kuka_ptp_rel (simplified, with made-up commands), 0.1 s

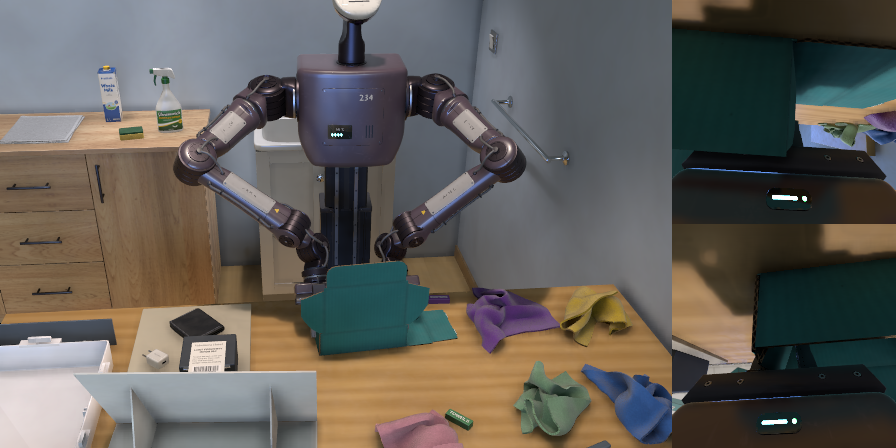R joints 73 38 -115 105 -23 -52 125, 509 -98 32, 64 8 -77, -12 99 0, 29. L joints 77 28 -129 106 -15 -73 142, 497 103 37, 80 8 -60, -10 100 0, 2. Torso joints 819. Base. Camera 1869 -143 1067, -88 5 -48, 5 100 1

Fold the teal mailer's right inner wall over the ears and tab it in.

R: PTP_REL {A1 0.36, A2 0.66, A3 -0.48, A4 0.22, A5 0.71, A6 0.68, A7 -0.74}
R: GRIP(18.9)
L: GRIP(3.5)
